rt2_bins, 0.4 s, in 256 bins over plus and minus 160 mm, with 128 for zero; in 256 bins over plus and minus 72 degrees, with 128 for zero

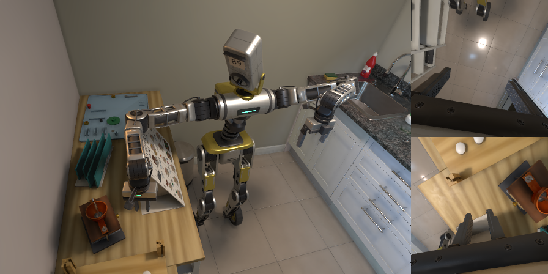R 397 -548 210, 0 0 -100, -31 -95 0, 28. L 364 174 344, 0 0 -100, 0 100 0, 110. Base. Camera 967 -579 1047, -69 30 -66, 33 94 8

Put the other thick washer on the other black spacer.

0 127 127 128 128 128 128 189 129 128 128 128 128 128 0 128 128 115
